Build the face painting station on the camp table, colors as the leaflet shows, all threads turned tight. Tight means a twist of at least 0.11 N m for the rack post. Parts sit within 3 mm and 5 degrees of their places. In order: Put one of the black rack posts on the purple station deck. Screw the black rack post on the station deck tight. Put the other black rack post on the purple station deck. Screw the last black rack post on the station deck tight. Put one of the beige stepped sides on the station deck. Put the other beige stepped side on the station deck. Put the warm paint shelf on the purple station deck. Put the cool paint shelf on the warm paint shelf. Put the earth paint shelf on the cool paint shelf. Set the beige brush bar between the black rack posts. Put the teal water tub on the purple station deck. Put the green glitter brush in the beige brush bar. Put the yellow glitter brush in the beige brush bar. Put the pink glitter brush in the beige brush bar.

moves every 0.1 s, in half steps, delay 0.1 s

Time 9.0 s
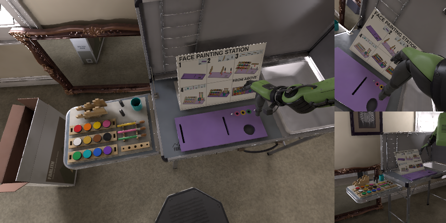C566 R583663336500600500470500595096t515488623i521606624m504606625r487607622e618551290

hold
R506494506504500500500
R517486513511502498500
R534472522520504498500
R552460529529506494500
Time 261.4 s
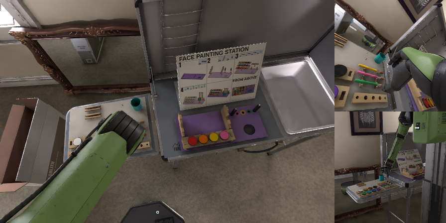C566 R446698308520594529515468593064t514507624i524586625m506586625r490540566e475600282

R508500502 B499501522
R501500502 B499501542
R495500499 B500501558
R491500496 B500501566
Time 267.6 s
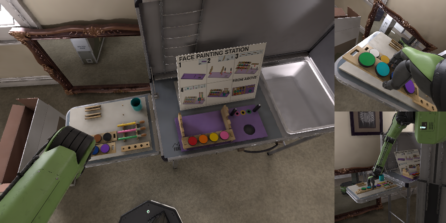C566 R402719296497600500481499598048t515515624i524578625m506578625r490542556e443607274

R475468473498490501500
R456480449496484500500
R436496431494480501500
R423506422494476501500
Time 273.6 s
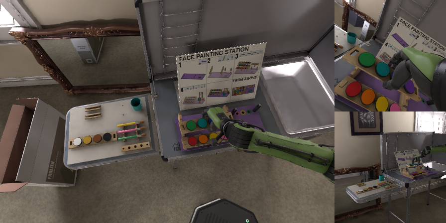C566 R543687323486598510477487596048t515515624i524578625m506578625r490543556e625633267

hold
R500508504499502494500
R503520510496506489500
R503534512493510484500
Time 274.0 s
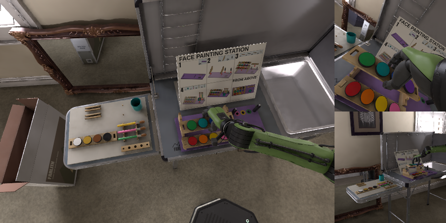C566 R544688323487599510477488597048t515515624i524578625m506578625r490543556e625633267

R502542511490510480500
R500542507490506483500
R499534503491504489500
R500522500
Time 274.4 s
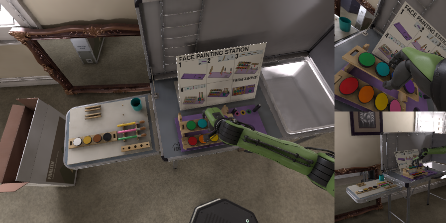C566 R544696325500600503482497598048t515515624i524578625m506578625r490543556e616638265

R502512499
R500504500
hold
hold
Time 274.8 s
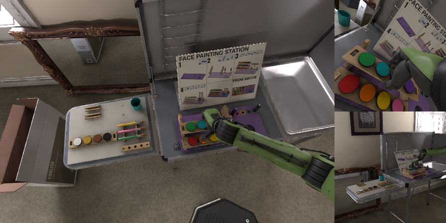C566 R545699325502600501483499598048t515515624i524578625m506578625r490543556e613639264

hold
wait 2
R502500499
R500502500500498500500
R499504498
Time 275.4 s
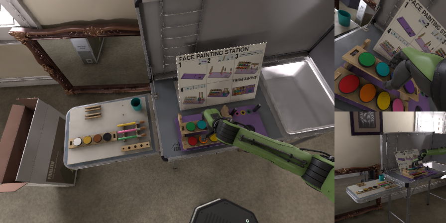C566 R545700325501600501483499598048t515515624i524578625m506578625r490543556e613639264

R499506498
R499506498499500498500
R499506498
R499506498
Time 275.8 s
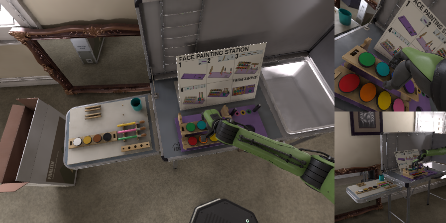C566 R545701325502600501482500598048t515515624i524578625m506578625r490543556e613639264

R500510500498500501500
R500510500
R500510500
R500508500
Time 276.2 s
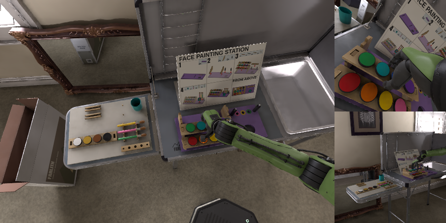C566 R545703325502600500482501598048t515515624i524578625m506578625r490543556e612640264

R500508500
hold
R499504498499500498500
hold
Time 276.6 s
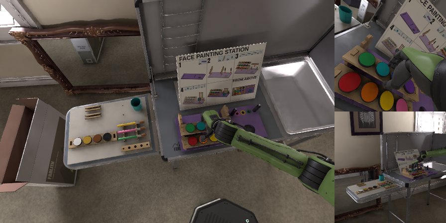C566 R545704325502600499482501598048t515515624i524578625m506578625r490543556e611640263

hold
R502504499
hold
hold
R500500500500500500500 B500500500
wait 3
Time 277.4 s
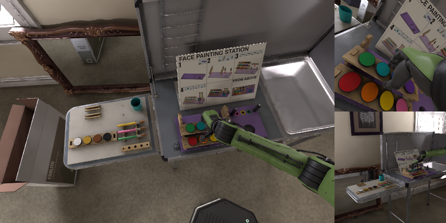C566 R544704325502600499482501598048t515515624i524578625m506578625r490543556e611640264

R500498500
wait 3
Rt502523495
R500500500t501511499i499495500m500494499
Rt500499500i500501500m500501500
Rt500499500i500502500m500502500
Rt500498500i500503500m500503500
Rt500497500i500504500m500504500
Rt500493500i500506500m500506500r500499503
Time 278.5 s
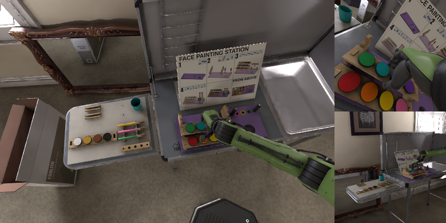C566 R545704325502600499482501598052t515513624i524580625m506580625r490543556e611640264

Rt500494500m500505500r500499505
Rt500497500r500499505
Rr500499505
Rr500499505
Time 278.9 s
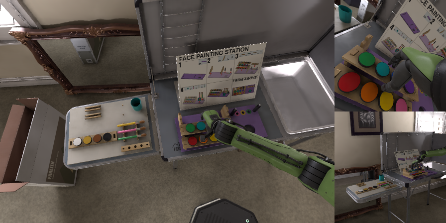C566 R545704325502600499482501598064t515507625i524586625m506586625r490542560e611640264

R499498498r500499504
R499492498
R499474498501502497500
R500452500504502495500
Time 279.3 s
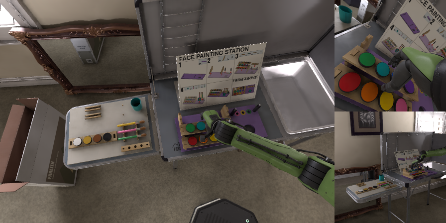C566 R544704325502600499482501598064t515507624i524586625m506586625r490541566e611640264

R504434500506504494500
R514428501509508495500
R537444508508516498500
R566474514507524500500
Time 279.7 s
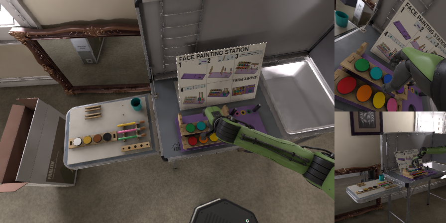C566 R546692325505600503485498599064t515507624i524586625m506586625r490541566e614637267

R590498518508532502500
R599506522509536504500
R602506523510536506500
R602502523513536506500
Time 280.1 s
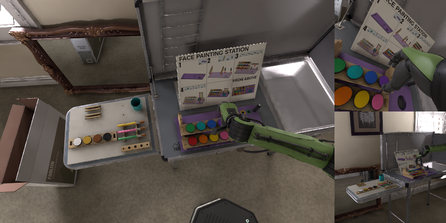C566 R562689329505600508506492599064t515507624i524586625m506586625r490541566e626630271

R600494524516536507500
R598488523517534506500
R592484522518532508500
R585480522520530509500
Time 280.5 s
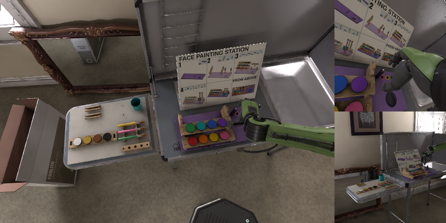C566 R583688334503598517531482593064t515507624i524586625m506586625r490541566e638619275

R570480519518524510500
R550484514513516506500
R527490507507510503500
R511496503503504501500
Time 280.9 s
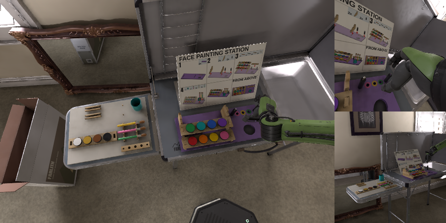C566 R597685338501596529547474584064t515507624i524586625m506586625r490541566e645608279

hold
R500498500500500500500
hold
hold
B503500503
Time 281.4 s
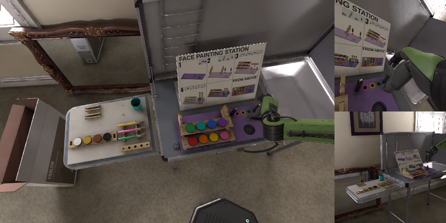C566 R599684339501595531549473583064t515507624i524586625m506586625r490541566e645607279

B510500511
B521500522
R492502502 B532501532
R488502503 B542501541
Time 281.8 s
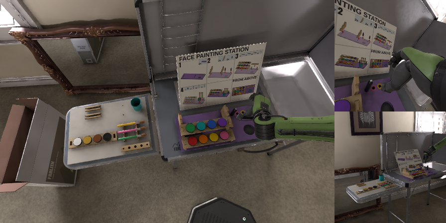C566 R587684341499595531545473585064t515507624i524586625m506586625r490541566e638606283

B551502550
B558503559
B563503566
R496498498 B568504571
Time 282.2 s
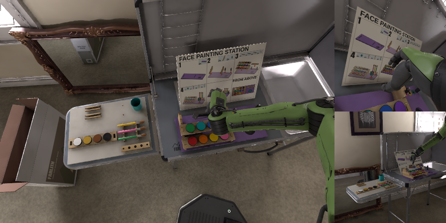C566 R540684345494595530531473591064t515507624i524586625m506586625r490541566e603607295

B571504575
B572505578
B571505576
B568505573
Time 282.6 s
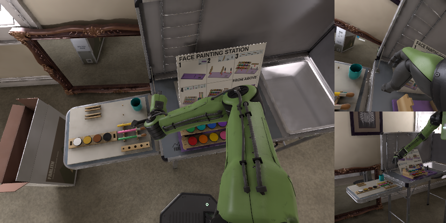C566 R477684339488595528511473596064t515507624i524586625m506586625r490541566e551607303

B564504567
R503498498 B558503561
B550503553
B542502545
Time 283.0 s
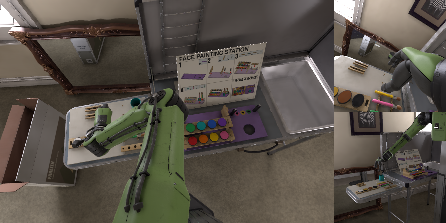C566 R424684322484595525493473596064t515507624i524586625m506586625r490541566e501607301

B532502534
R507498500 B522501522
R508498502 B511501511
R509498504
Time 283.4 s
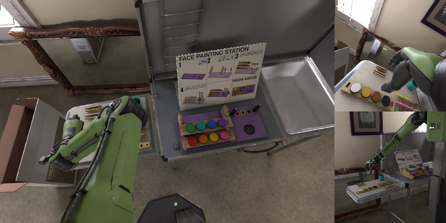C566 R400684311481595524484473595064t515507624i524586625m506586625r490541566e475607295

hold
hold
hold
hold
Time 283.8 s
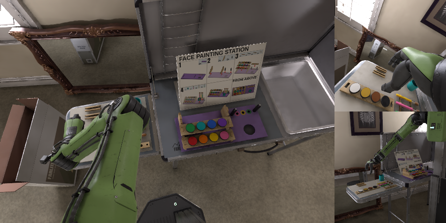C566 R401684312481595524485473595064t515507624i524586625m506586625r490541566e474607296

hold
hold
hold
R498512508499502498500t500501500 B500500500
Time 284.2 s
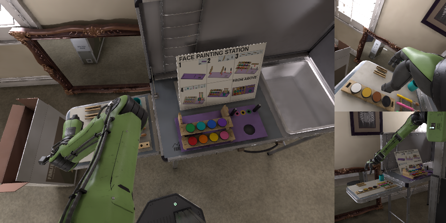C566 R400684311481595524484473595064t515507624i524586625m506586625r490541566e474607295

R493530520497502495500
R490554529493504492500
R490570534492504491500
R493584527488504488500
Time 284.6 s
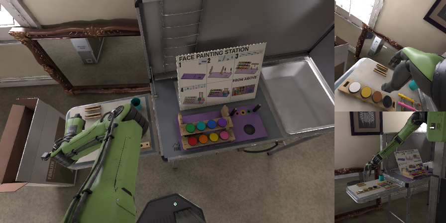C566 R399692315485597521485477596063t515508624i524586625m506586625r490541566e474612292

R495590515487500487500
R496590498486498488500
R497584488486496488500
R499568482488496491500
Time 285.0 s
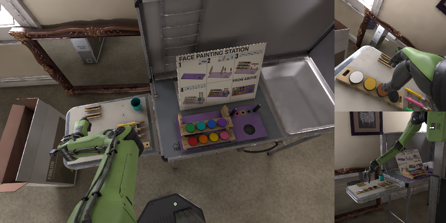C566 R398711317494599512484488598063t515508624i524586625m506586625r490541566e470626282

R500546484491498493500
R501522490
R500506496
hold
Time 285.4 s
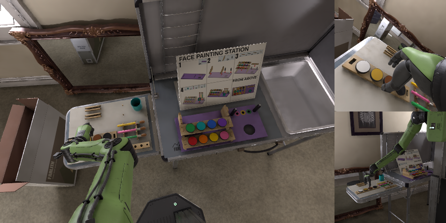C566 R398719314498600506482493598063t515508624i524586625m506586625r490541566e465632275

hold
R501510502499500498500
R499522503496500498500
R498534501495500499500
R498538501495500499500
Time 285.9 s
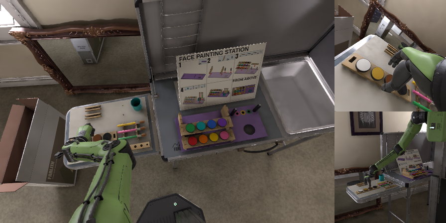C566 R398722315499600505482495598063t515508624i524586625m506586625r490541566e464633273

R500536500495500499500
R500530500495500499500
R500520500
R500510500
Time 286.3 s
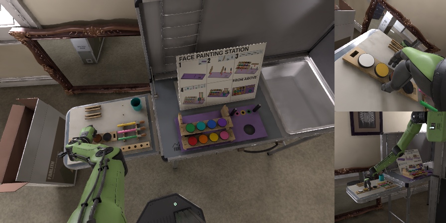C566 R398730314500600500482500598063t515508624i524586625m506586625r490541566e458635268

R501502502
hold
hold
R500500500t500505500i500495500m500495500
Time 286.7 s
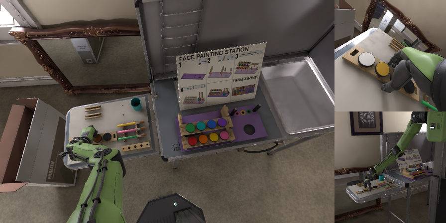C566 R398730314500600500482500598063t515508624i524586625m506586625r490541566e456636268

hold
Ri500495500m500495500
Rt499504500i500495500m500495500
Rt499504500i500495500m500495500
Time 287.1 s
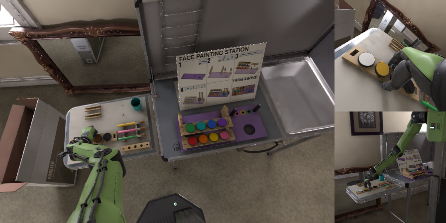C566 R398730315500600500482500598054t516512625i524580625m506581625r490541566e456635268

Ri500495500m500495500
Rt500504500i500498500m500498500
Rt501513498i499495499m500495498r500500498
Rt502522496i499491498m500491497r500500497
Rt502524495i499490498m500490497
R500498500t502524495i499487498m499488497r500500497
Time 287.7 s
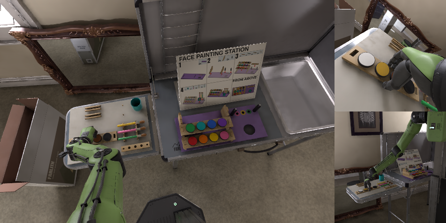C566 R398730314500600500482500598048t515515624i523578625m506578625r490541564e456636268

R500494500r500500497
R500486500503500501500
R500478500504500502500r500501497
R500468500505500501500
